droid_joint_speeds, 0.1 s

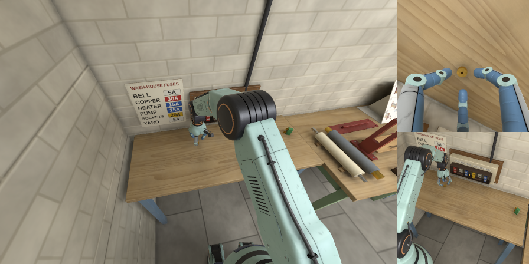R joints -18 48 75 -4 47 -88, 579 189 876, 6 1 -100, -31 95 -1, 46, tips 0 -31 147, 27 15 147, -27 16 146. Torso joints 286. Base. Head -3 48. Camera 51 207 1535, 66 -3 -75, -4 -100 0

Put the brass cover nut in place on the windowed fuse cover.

[0.00, 0.05, -0.08, 0.00, 0.07, -0.03, 0.68, 0.000, 0.000, 0.000, 0.000, 0.000, 0.000, 0.000, 0.000, 0.000, 0.000, 0.000, 0.000, 0.00, 0.00, 0.00]
